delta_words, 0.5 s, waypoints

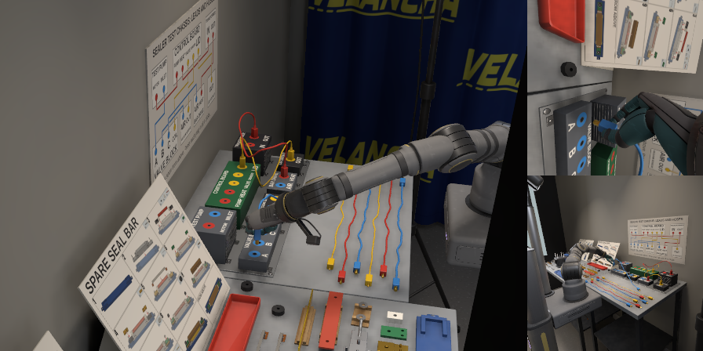R 17 872 1476, -10 74 66, -99 0 -15, 3, tips 14 28 105, 13 50 105, 6 38 53. Base. Camera 969, 2 44 90, 100 -3 0

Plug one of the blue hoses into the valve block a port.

R left 4 down 18 away 1 tipaway 3 ccw 1 close 3t500511497i501489496m500500500 B500500500
